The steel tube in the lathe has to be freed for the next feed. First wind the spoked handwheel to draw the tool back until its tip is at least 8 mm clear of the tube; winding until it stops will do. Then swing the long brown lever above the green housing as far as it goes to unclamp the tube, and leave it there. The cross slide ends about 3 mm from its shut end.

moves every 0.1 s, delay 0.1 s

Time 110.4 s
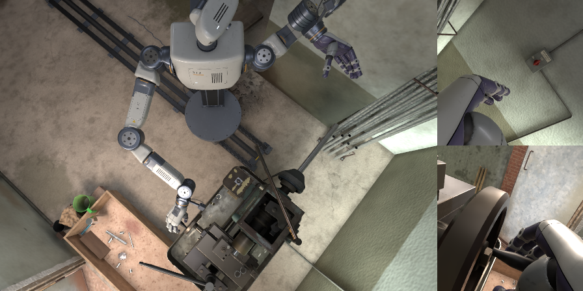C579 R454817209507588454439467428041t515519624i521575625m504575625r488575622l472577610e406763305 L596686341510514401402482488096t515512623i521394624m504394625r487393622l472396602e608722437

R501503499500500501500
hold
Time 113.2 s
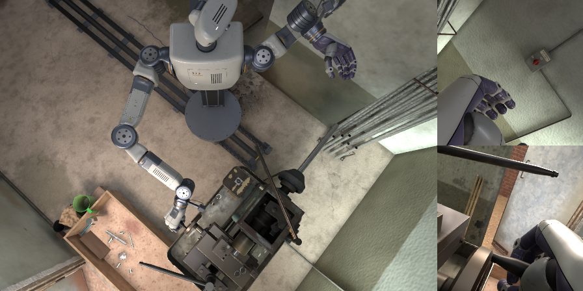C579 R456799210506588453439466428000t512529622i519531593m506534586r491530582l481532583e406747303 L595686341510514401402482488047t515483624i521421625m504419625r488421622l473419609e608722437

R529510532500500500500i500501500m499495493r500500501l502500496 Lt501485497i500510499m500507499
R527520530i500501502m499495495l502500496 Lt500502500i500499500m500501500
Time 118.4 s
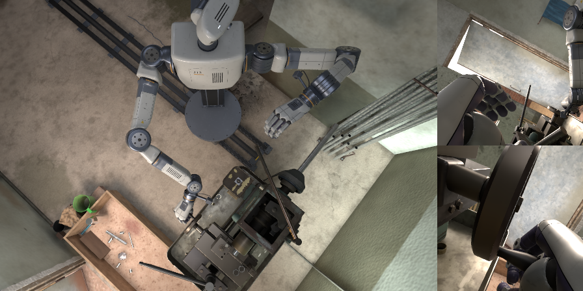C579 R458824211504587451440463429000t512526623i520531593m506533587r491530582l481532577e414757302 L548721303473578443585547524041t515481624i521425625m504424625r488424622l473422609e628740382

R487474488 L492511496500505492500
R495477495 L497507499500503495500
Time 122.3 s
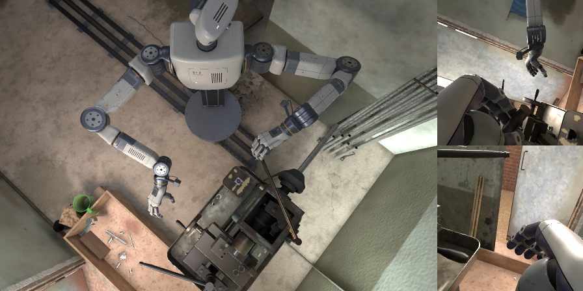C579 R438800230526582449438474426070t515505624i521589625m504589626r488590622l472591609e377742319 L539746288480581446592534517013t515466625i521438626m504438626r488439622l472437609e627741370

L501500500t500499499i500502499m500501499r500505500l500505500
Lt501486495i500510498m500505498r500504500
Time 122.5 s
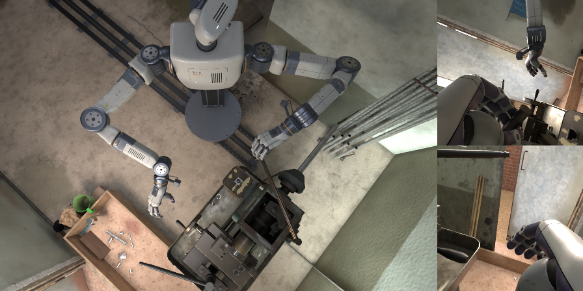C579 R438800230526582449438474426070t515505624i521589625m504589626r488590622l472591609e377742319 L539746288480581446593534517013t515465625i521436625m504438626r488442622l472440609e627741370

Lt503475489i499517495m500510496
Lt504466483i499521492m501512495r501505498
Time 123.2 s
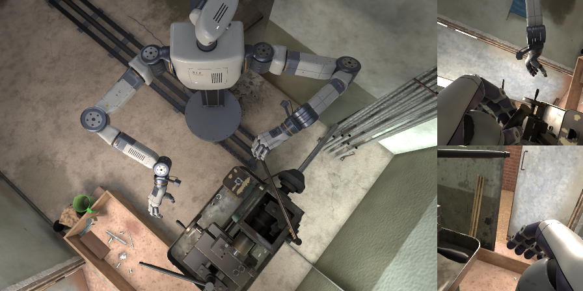C579 R438800230526582449438474426070t515505624i521589625m504589626r488590622l472591609e377742319 L539746288480581445593534516008t516462624i522439626m505439625r487445622l472443609e627741370

L498499500
L495499499
L491500497
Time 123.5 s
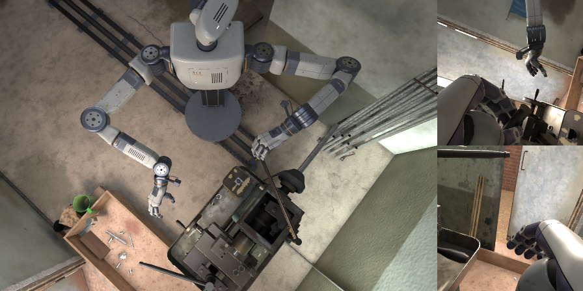C579 R438800230526582449438474426070t515505624i521589625m504589626r488590622l472591609e377742319 L539746287480581446593534517008t516463624i522440625m505440625r487445621l472443609e627741370

L488500496
L484500494t503466483m500509496
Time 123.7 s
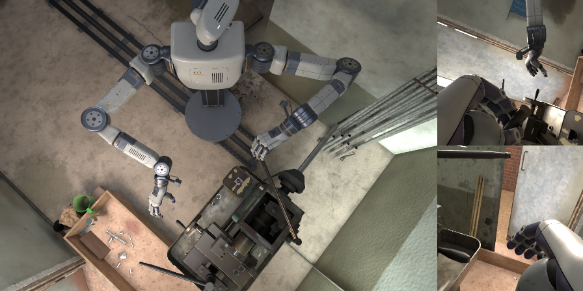C579 R439799230526582449438474426070t515505624i521589625m504589626r488590622l472591609e377742319 L538746287480581445592534517008t516464624i522442625m505442625r487447621l472443609e626741369

R498502499500500499500 L482499493i498514494m500506497r500501500
L479499492
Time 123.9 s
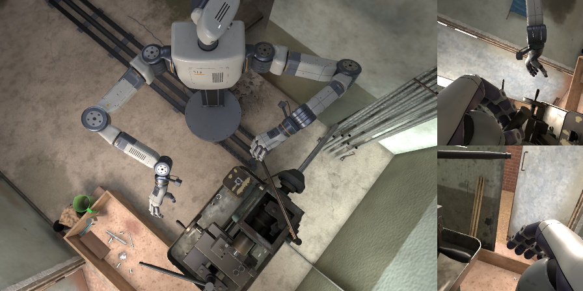C579 R439799230526582449438474426070t515505624i521589625m504589626r488590622l472591609e377742318 L537747286480581446592534517006t517466624i522445624m505444623r488449620l472443609e626741367

L479499491
R497501499 L481499492t502464481m500505498
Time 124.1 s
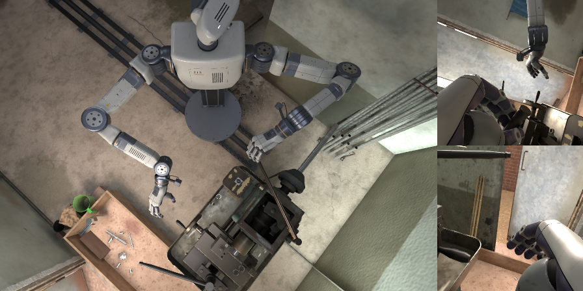C579 R439800230526582449438474426070t515505624i521589625m504589626r488590622l472591609e377743319 L533747285480581446593534517007t517464624i521442624m505443624r488448620l472443609e625740363

L486498494e495493487
Re501496499 L489498495e496494489
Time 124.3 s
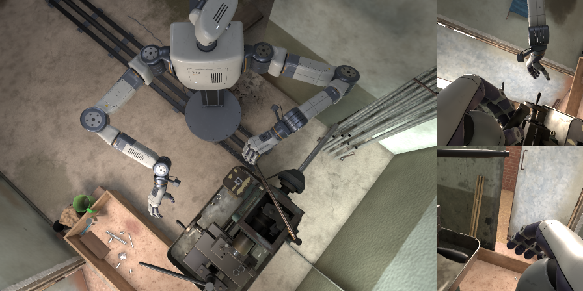C579 R438800230526582449438474426070t515505624i521589625m504589626r488590622l472591609e376743319 L530747283480581446593534517006t517463624i521441625m504442624r487448620l472443609e624740360

L490498496t500466483i499517493m500507498
L491498496
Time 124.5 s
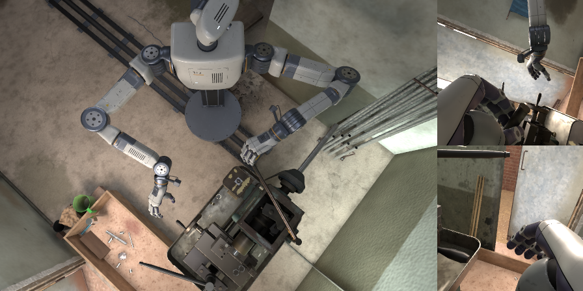C579 R439799230526582449438474426070t515505624i521589625m504589626r488590622l472591609e377742319 L528747282480581446593534517006t518463624i521441625m504442624r487448620l472443609e623739358

L493498497
L493498497
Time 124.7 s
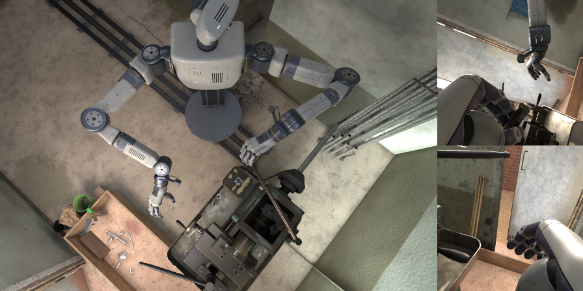C579 R439800230526582449438474426070t515505624i521589625m504589626r488590622l472591609e377741318 L528747282480582446593534517006t517463624i521442625m504443624r487447621l472443609e623738357

hold
L494498497
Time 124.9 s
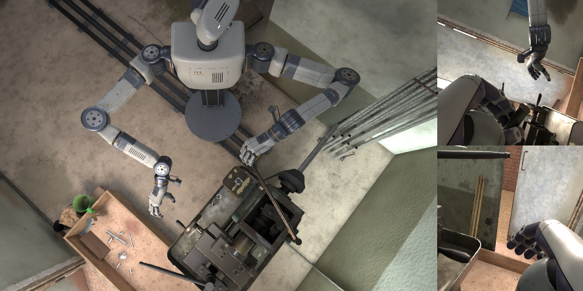C579 R439799230526582449438474426070t515505624i521589625m504589626r488590622l472591609e377741318 L528747282480582446592534517006t517464624i521442624m504443624r487448621l472443609e622738356

hold
Lt499466483i499515494m500505498
Lt499482493i500508497m500502499
L495498498t501500500i501500500m501500500
L496498498t500502500i500498500m500498500r500498500l500498500
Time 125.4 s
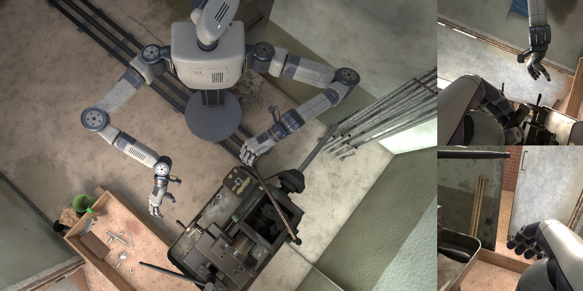C579 R439799230526582449438474426070t515505624i521589625m504589626r488590622l472591609e377741318 L527747282480582446592534517006t517464624i520442624m504444624r487448621l472443609e622738356

L497498498t500503499i500495500m500495500r500495500l500495500
L499496500t498508499i500489500m500489500r500488500l500488500
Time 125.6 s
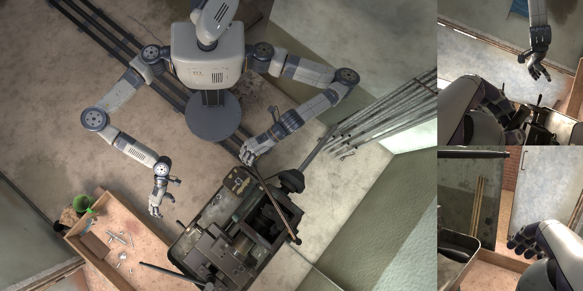C579 R438800230526582449438474426070t515505624i521589625m504589626r488590622l472591609e377741319 L527747282480582446592534517010t518468625i521442624m505443624r487448620l472443609e622738356

L500493502t497521499i500478501m500481501r500477501l500478501
L501486504t496532498i500473501m500476501r500472502l499474500
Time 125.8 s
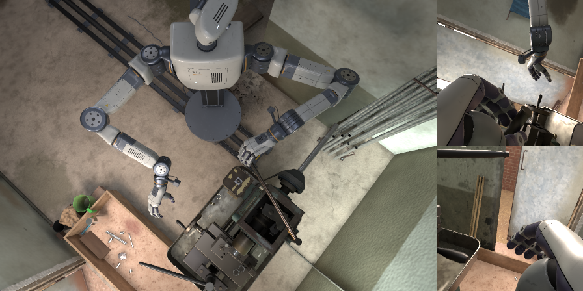C579 R438800230526582449438474426070t515505624i521589625m504589626r488590622l472591609e377741319 L527746282480581446592534517024t518474624i521434625m504436624r487439620l472435609e622738356

L502478506t498523499i500481500l499481500
L503469509t499508500i500491500m500487500r500486500l501491499
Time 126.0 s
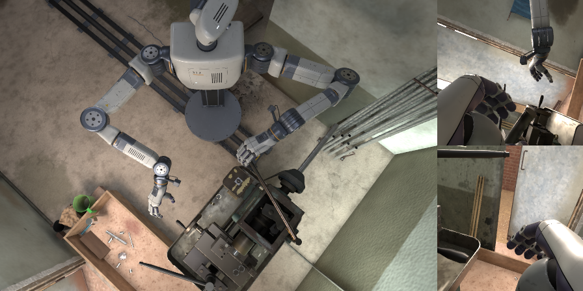C579 R438800230526582449438474426070t515505624i521589625m504589626r488590622l472591609e377741319 L527744282480581446592534517052t516489624i521420626m504424625r487425622l472420610e622738356

L504463511t500498501r500493499
L505461512l501497499
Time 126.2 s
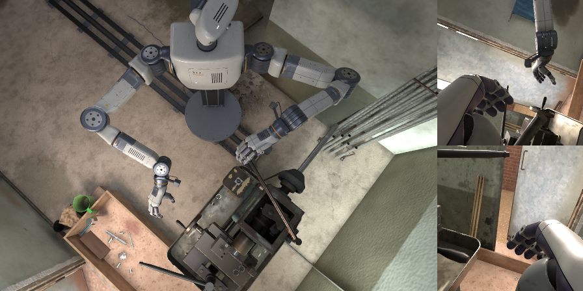C579 R438800230526582449438474426070t515505624i521589625m504589626r488590622l472591609e377742319 L527738284480581446592534517071t515499624i521412625m504414625r487414622l471411609e622736356

L504463511
L503470509t500499500
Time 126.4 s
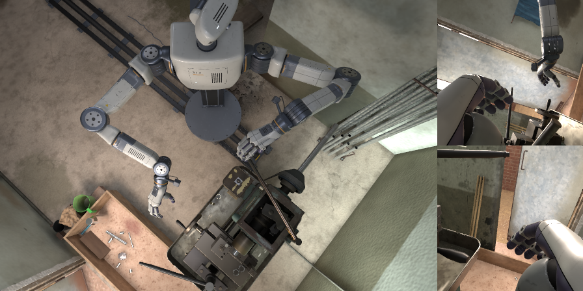C579 R438800230526582449438474426070t515505624i521589625m504589626r488590622l472591609e377742318 L529728287480581446592534517071t515496624i521411626m504411625r487410622l472410609e621733355

L502479506
L502488503e499493501
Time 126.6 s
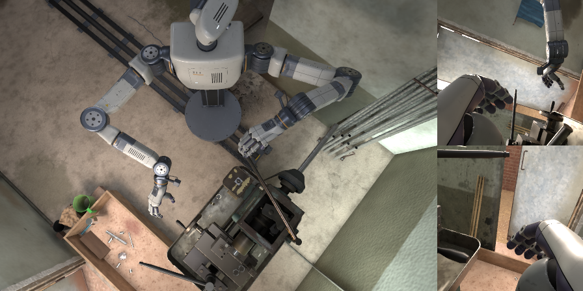C579 R438800230526582449438474426070t515505624i521589625m504589626r488590622l472591609e377742318 L529723289480581446592534517070t515496624i521411626m504411625r487410621l472409608e621732355

L501495502
hold
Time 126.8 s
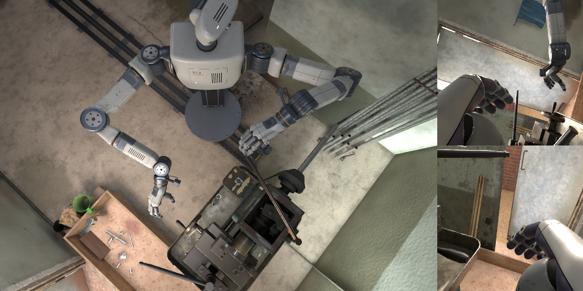C579 R438800230526582449438474426070t515505624i521589625m504589626r488590622l472591609e377742319 L529720289480582446593534517070t515496624i521411626m504411625r487410621l472408608e621731355

L500500500
hold
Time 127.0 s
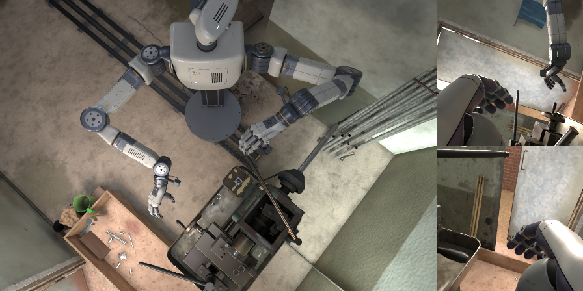C579 R438800230526582449438474426070t515505624i521589625m504589626r488590622l472591609e377742319 L529720290480581446592534517070t515496624i521411626m504411625r487410621l472408608e621730355

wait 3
L500500499
hold
hold
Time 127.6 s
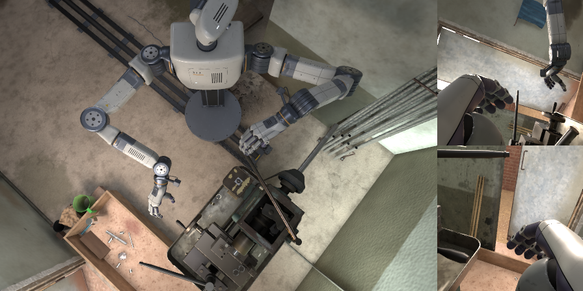C579 R438800230526582449438474426070t515505624i521589625m504589626r488590622l472591609e377742319 L529720289480581446592534517070t515496624i521411626m504411625r487410621l472408608e621730355

hold
hold
